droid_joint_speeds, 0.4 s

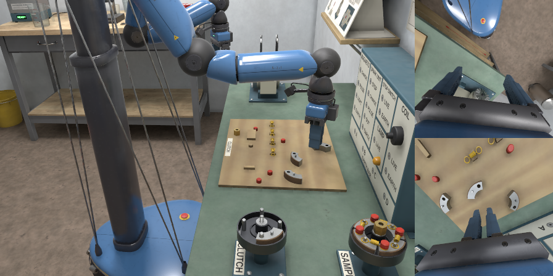R joints -2 24 69 0 -94 23, 576 -199 78, -1 -1 -100, 36 93 -1, 16. L joints 21 -25 136 0 -112 5, 259 284 154, 0 0 -100, -44 90 0, 94. Torso joints 776. Base. Camera 438 -1113 593, -15 86 -48, 99 15 -5

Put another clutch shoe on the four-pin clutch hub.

[-0.33, 0.25, -0.47, 0.00, 0.23, 0.62, 0.83, -0.01, 0.00, 0.00, 0.00, 0.00, 0.00, 0.00, 0.000, 0.000, 0.000, 0.000]
